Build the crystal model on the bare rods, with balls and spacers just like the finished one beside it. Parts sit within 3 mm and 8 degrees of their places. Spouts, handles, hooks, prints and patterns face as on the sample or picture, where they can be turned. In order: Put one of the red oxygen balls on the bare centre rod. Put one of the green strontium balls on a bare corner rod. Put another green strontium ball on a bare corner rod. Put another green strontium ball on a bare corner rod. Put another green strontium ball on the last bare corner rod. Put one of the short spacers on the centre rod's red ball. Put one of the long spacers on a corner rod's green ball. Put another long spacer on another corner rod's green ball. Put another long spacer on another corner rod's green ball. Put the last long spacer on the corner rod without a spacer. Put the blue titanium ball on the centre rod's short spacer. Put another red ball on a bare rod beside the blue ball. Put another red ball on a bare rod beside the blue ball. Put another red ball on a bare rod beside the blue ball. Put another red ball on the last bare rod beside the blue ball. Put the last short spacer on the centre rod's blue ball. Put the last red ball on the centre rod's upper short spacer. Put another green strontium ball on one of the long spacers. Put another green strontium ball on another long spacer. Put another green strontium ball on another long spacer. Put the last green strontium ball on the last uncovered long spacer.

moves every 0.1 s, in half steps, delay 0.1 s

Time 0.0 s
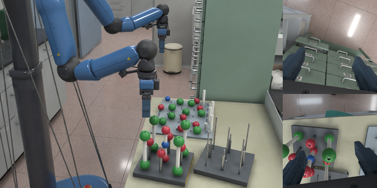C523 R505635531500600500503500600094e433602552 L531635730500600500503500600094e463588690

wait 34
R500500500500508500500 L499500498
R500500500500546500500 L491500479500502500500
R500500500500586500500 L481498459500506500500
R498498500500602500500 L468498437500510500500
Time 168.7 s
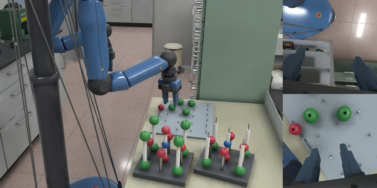C523 R534663604510599514584500446041e460618557 L455650668500600500527500596094e379603645

R466530574500498502500
R474522558
R483516539
R490508524500498500500
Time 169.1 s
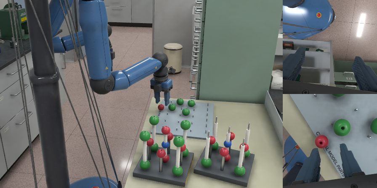C523 R526670621509599513585500447041e462618560 L455650668500600500527500596094e379603645

R495502511
hold
hold
hold
hold
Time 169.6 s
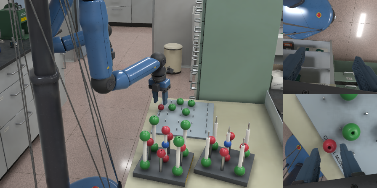C523 R525671624509599513585499448041e463618561 L455650668500600500527500596094e379603645

R500512498
R499526498
R498536500
R498538500
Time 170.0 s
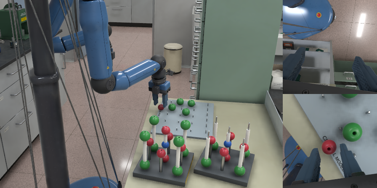C523 R525675624508599513585500448041e462618561 L455650668500600500527500596094e379603645

R500526500
R500512500
hold
R500500500
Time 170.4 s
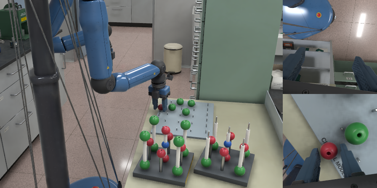C523 R525680624508599513585500448041e462618561 L455650668500600500527500596094e379603645

R500500500500500500484
hold
hold
hold
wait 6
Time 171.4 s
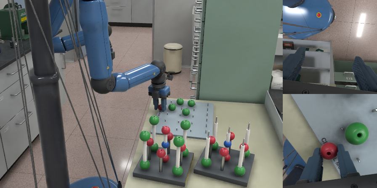C523 R525680624508599513585500448031e462618561 L455650668500600500527500596094e379603645

hold
R500500500500500500493
R500500500500500500504
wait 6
R500486500
R502472499
R508452485
R516436467
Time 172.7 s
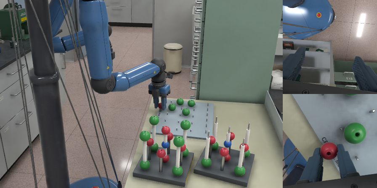C523 R525677623508599513585500448031e462618560 L455650668500600500527500596094e379603645

R526436442
R536446424500502500500
R541456413
R545462408500500498500
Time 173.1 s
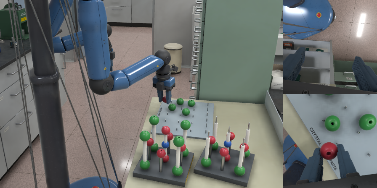C523 R531664612509599514585500447031e461618558 L455650668500600500527500596094e379603645

R545466406502500499500
R545468406502502499500
R547468406503504497500
R547468406505504495500
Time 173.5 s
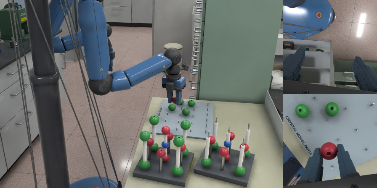C523 R540656591509598516585500447031e461618557 L455650668500600500527500596094e379603645

R545466406508504494500
R546466408510506492500
R546468408510506492500
R545468408511506490500
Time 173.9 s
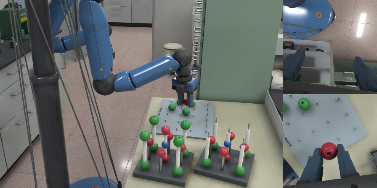C523 R550648571515596522583500444031e466617557 L455650668500600500527500596094e379603645

R545466408513508491500
R546466408513508491500
R546466408511506490500
R545466408510504492500
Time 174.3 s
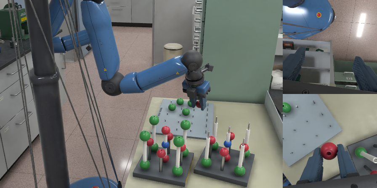C523 R560641550523593530580500440031e475616552 L455650668500600500527500596094e379603645

R545466408505504495500
R545466408500502498500
R545472406493496504500
R542482409485492511500
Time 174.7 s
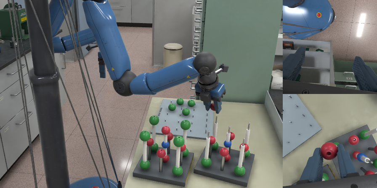C523 R570634529527590534578500438031e488612542 L455650668500600500527500596094e379603645

R535498424480492514500
R526516442478490515500
R516524467478490513500
R508526485481492510500
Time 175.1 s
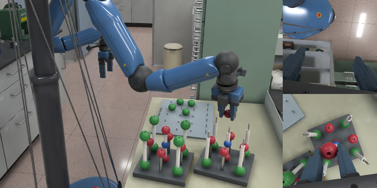C523 R578633512516596524582501443031e502603533 L455650668500600500527500596094e379603645

R501520496486494507500
R498514500491496504500
R498506500495498503500
R500502500
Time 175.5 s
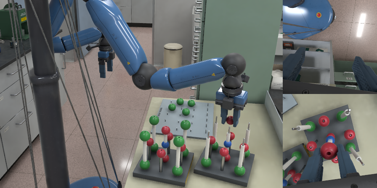C523 R579638510509599514585500448031e504602535 L455650668500600500527500596094e379603645

hold
R500500500
hold
R498506500
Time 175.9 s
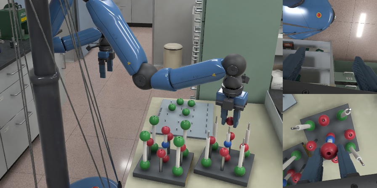C523 R579638510508599513585500448031e505602535 L455650668500600500527500596094e379603645

R498512500
R498514500
R500514500
R500518500
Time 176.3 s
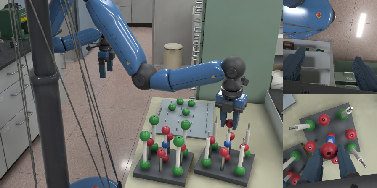C523 R579641510508599513585500448031e504603535 L455650668500600500527500596094e379603645

R500520500
R500522500
R500520500500500500510
R500512500
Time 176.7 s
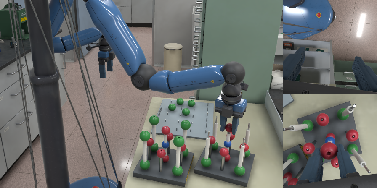C523 R579646510508599513585500448031e503603535 L455650668500600500527500596094e379603645

hold
hold
hold
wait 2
R500488502
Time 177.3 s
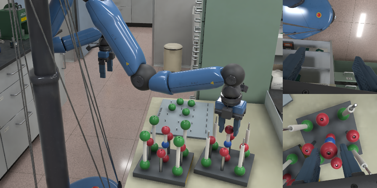C523 R579647510508599513585500448041e503603535 L455650668500600500527500596094e379603645

R500474502
R499458504503502497500
R498446510505502495500
R495454530507502496500
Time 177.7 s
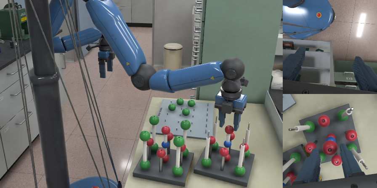C523 R579640511510598515585500447041e503603535 L455650668500600500527500596094e379603645

R494472552510502494500
R492494576512502495500
R492512593510500494500
R491524599507496496500
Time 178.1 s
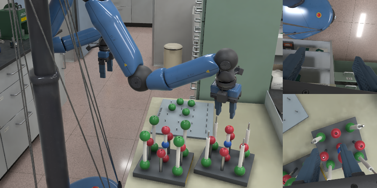C523 R577635524514597521584500446041e500605539 L455650668500600500527500596094e379603645

R489528600507494497500
R489530598505494497500
R489532598505494497500
R489530598504494499500
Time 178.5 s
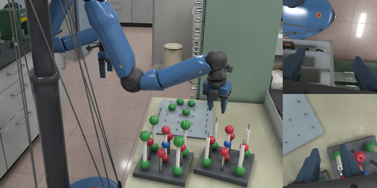C523 R575642546516595526586499449041e493611548 L455650668500600500527500596094e379603645

R489530598504492499500
R489530600502492499500
R487530598502492499500
R487530598505492497500
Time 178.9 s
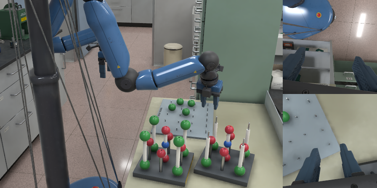C523 R573649568515595528589500454041e487613555 L455650668500600500527500596094e379603645

R489530598505492497506
R489530598504492499500
R489530598506494499500
R489530598507494497500
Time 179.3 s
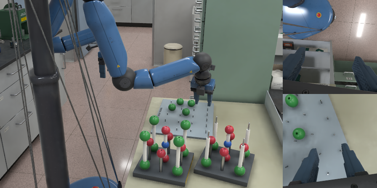C523 R570655590514594532592500460047e484614560 L455650668500600500527500596094e379603645

R489530598507494497500
R489530598507496497500
R489530598507496497500
R489528596507496497500
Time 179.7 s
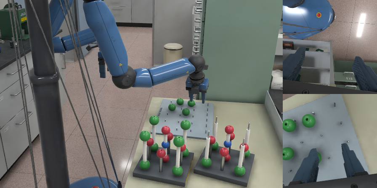C523 R568663612515592537593500463047e483614564 L455650668500600500527500596094e379603645

R491526590505496497500
R492522576505496497500
R494518558
R497510538
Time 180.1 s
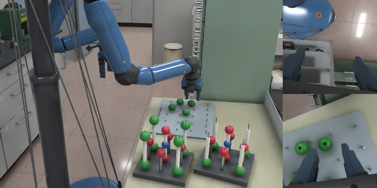C523 R565668631515590540594500466047e485613570 L455650668500600500527500596094e379603645

R498506524
R500502510
hold
hold
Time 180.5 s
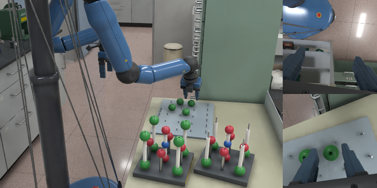C523 R565670636515590541594500466047e487612573 L455650668500600500527500596094e379603645

hold
R498512500
R499528498
R499538498
R500540500
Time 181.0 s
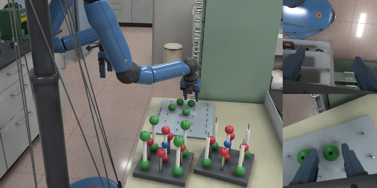C523 R565673635515590541594500466047e487612573 L455650668500600500527500596094e379603645

R500528500
R500512500
R500504500
hold
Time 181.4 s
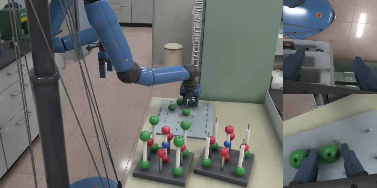C523 R565679635515590541594500466047e488611573 L455650668500600500527500596094e379603645

hold
R500500500502500500484
hold
hold
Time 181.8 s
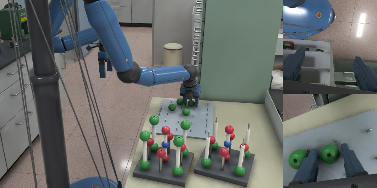C523 R565679635515590541594500466047e488611573 L455650668500600500527500596094e379603645

hold
hold
hold
hold
R500500500500500500493
R500500500500500500504
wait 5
R500486500
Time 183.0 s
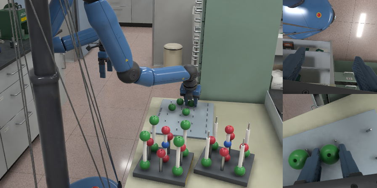C523 R565679635515590541594500466036e488611573 L455650668500600500527500596094e379603645

R500470498
R501446488
R502426476
R501422451500502500500
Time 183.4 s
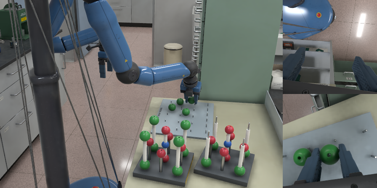C523 R565673634515590541594500466036e486612572 L455650668500600500527500596094e379603645

R503430427500504500500
R507444409500504500500
R509456399500504502500
R508468395498504501500
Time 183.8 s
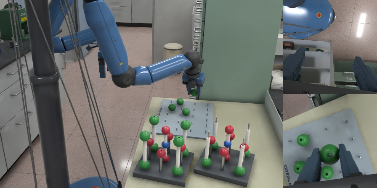C523 R566657620516590541593499464036e483614566 L455650668500600500527500596094e379603645

R508476395498504500500
R509478393500504500500
R507478391500504500500
R507478393500504500500
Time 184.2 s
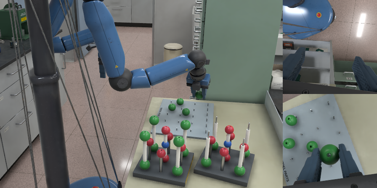C523 R568651596518590541592500461036e480615560 L455650668500600500527500596094e379603645

R509478393498504501500
R511476392498506501500
R511478392
R509478393500504500500
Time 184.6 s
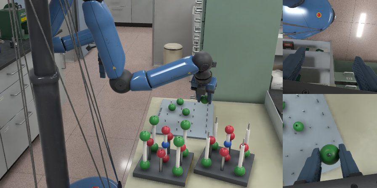C523 R570645572519590540591500458036e482615555 L455650668500600500527500596094e379603645

R508476395500504500500
R507478395498504500500
R507480401
R506482415500502500500
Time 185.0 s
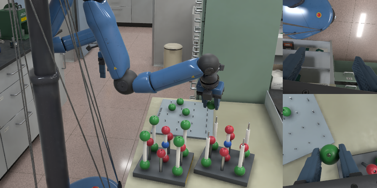C523 R571640549520590539589500455036e487613548 L455650668500600500527500596094e379603645

R506484433
R505490454
R502494474
R501496488500502500500
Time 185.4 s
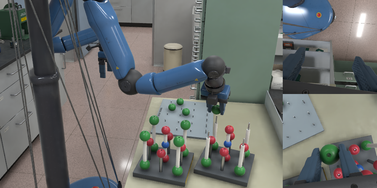C523 R572637533520590539589500454036e491610542 L455650668500600500527500596094e379603645

hold
hold
hold
hold
R500508502
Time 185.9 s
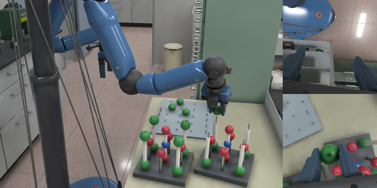C523 R572637532521590539589500454036e492610541 L455650668500600500527500596094e379603645

R500514502
R500514502
R500514500
R500520500
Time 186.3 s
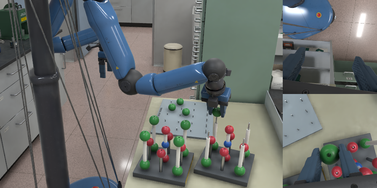C523 R573639532521590539589500454036e491610541 L455650668500600500527500596094e379603645

R500526500
R500526500
R500522500498500500511
R500514500
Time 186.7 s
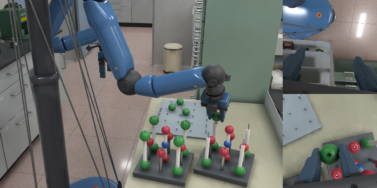C523 R573644532521590539589500454036e490611542 L455650668500600500527500596094e379603645

R500504500500500500500
R500500502
hold
R500500500
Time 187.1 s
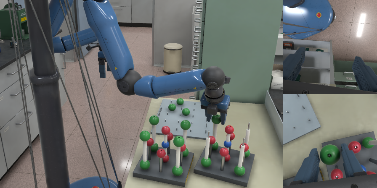C523 R573646532521590539589500454047e490611542 L455650668500600500527500596094e379603645

hold
hold
R500486500
R500470500
R499456504
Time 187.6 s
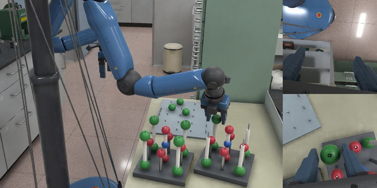C523 R573645532521590539589500454047e490611542 L455650668500600500527500596094e379603645

R497450512
R494464534
R489486557502502500500
R483508578502504499500
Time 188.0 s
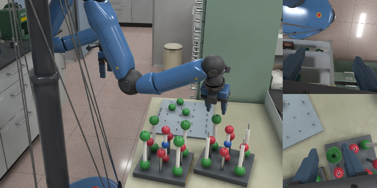C523 R572636535521590539589499454047e491611543 L455650668500600500527500596094e379603645

R482524594502504499500
R480532602502502499500
R479534604502502499500
R480534602504504499500
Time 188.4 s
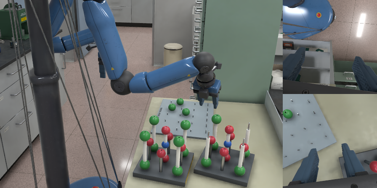C523 R568640555522589539587499451047e482615551 L455650668500600500527500596094e379603645

R480534600504506499500
R480534602504504499500
R480534602505504497500
R480536602503504497500
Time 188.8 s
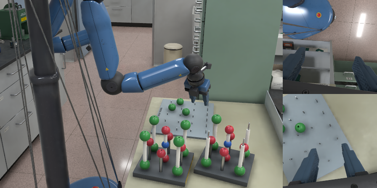C523 R564648578524588541586500449047e472617556 L455650668500600500527500596094e379603645

R480534602503504497500
R480534602504504499500
R480534602504504499500
R482534603505504497500
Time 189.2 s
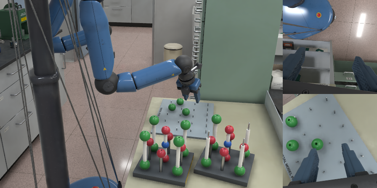C523 R559656601527587541584500446047e466617559 L455650668500600500527500596094e379603645

R482534603502504499500
R482534601502504499500
R481532596
R484526583502502499500
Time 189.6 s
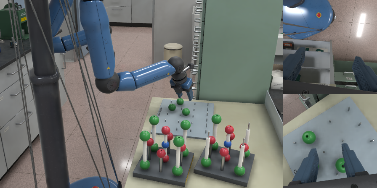C523 R555664624530586542582499443047e467617561 L455650668500600500527500596094e379603645

R488520567502502499500
R492516543
R496508526
R497502512
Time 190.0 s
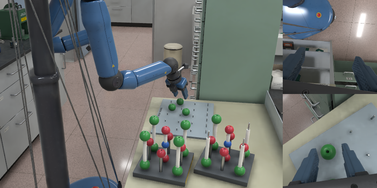C523 R552669639531585542582499442047e470617566 L455650668500600500527500596094e379603645

hold
R500500500
hold
R500502500
R500512500
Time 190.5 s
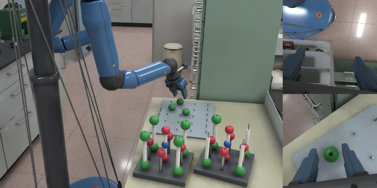C523 R552669640531585543582499442047e471616566 L455650668500600500527500596094e379603645

R500526500
R500538500
R500542498
R500528498
